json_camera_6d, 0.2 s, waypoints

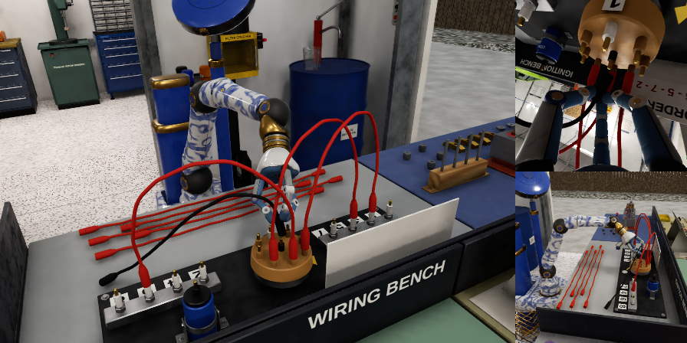R 47 91 776, 4 89 -45, 98 -11 -14, 7, tips 0 -17 145, 2 8 142, -7 5 143. Base. Camera 592, -4 -89 -45
{"arm": {"position": [0.047, 0.091, 0.776], "rotation": [0.173, 0.442, 0.880, 0.984, -0.111, -0.138], "gripper": 0.007, "thumb": [0.000, -0.017, 0.145], "index": [0.002, 0.008, 0.142], "middle": [-0.007, 0.005, 0.143]}, "base": [0.000, 0.000, 0.000]}

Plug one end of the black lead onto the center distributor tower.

{"arm": {"position": [0.047, 0.096, 0.775], "rotation": [0.176, 0.443, 0.879, 0.984, -0.113, -0.141], "gripper": 0.007, "thumb": [0.000, 0.005, 0.134], "index": [-0.013, -0.008, 0.128], "middle": [0.012, -0.007, 0.128]}, "base": [0.000, 0.000, 0.000]}
